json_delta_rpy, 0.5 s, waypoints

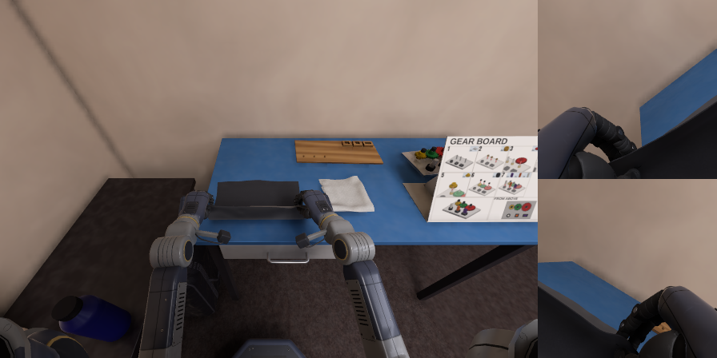R 512 -98 939, 49 28 -83, 83 13 54, 0, tips 15 42 122, 23 57 125, 6 56 124, -10 43 56, -22 41 51. L 510 196 940, 53 3 -85, -85 -1 -53, 0, tips 16 -42 122, 24 -55 125, 6 -56 124, -11 -43 56, -22 -42 51. Base. Head 0 46. Camera 113 0 1478, 70 0 -72, 0 -100 0

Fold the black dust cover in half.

{"right": {"position": {"x": 41.7, "y": -0.7, "z": 18.9}, "rotation": {"roll": 0.2, "pitch": 13.3, "yaw": -0.3}, "thumb": {"thumb_x": 1.1, "thumb_y": 8.2, "thumb_z": -3.1}, "index": {"index_x": -0.5, "index_y": -4.7, "index_z": -1.4}, "middle": {"middle_x": 0.3, "middle_y": -3.6, "middle_z": -1.8}, "ring": {"ring_x": -0.2, "ring_y": 0.3, "ring_z": -0.2}, "little": {"little_x": 0.7, "little_y": -0.9, "little_z": 0.8}}, "left": {"position": {"x": 41.5, "y": 1.0, "z": 18.2}, "rotation": {"roll": 0.1, "pitch": 13.6, "yaw": 0.4}, "thumb": {"thumb_x": 0.9, "thumb_y": -7.3, "thumb_z": -2.8}, "index": {"index_x": -1.4, "index_y": 5.1, "index_z": -2.3}, "middle": {"middle_x": -0.1, "middle_y": 4.6, "middle_z": -2.1}, "ring": {"ring_x": -0.2, "ring_y": -0.2, "ring_z": -0.4}, "little": {"little_x": 0.4, "little_y": 0.0, "little_z": 0.1}}}
